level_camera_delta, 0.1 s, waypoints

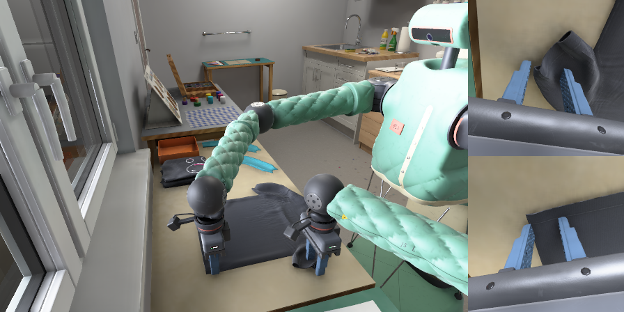R -74 563 520, 0 100 0, -23 0 97, 33. L 183 563 513, -1 100 0, -24 0 97, 40. Base. Camera 577, -2 45 89, 100 4 0

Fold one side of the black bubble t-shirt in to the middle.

R500502500500500500501 L500501500500501499501 B500501500
